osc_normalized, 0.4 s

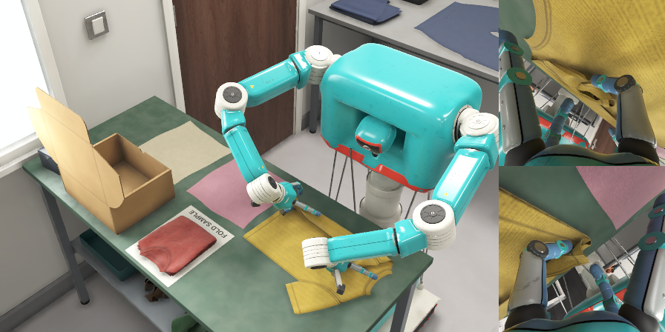R 311 -133 30, -70 -1 -71, -71 -1 70, 37, tips 0 -26 123, 95 0 109, 0 25 123, -95 0 109. L 399 134 35, -70 1 -71, 71 0 -70, 37, tips 0 25 123, 91 0 113, 0 -25 123, -95 0 109. Base. Camera 1312 677 1257, -54 -54 -64, -69 72 -3

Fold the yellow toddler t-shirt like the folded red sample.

[0.057, 0.001, 0.021, -0.008, -0.053, 0.000, 0.46, 0.000, 0.006, -0.002, 0.000, 0.000, 0.000, 0.000, -0.006, 0.001, 0.000, 0.000, 0.000, 0.054, 0.000, 0.023, -0.001, -0.057, 0.011, 0.46, 0.000, 0.000, 0.000, 0.008, 0.000, -0.011, 0.000, 0.000, 0.000, -0.008, 0.000, 0.000, 0.000, 0.000, 0.000]
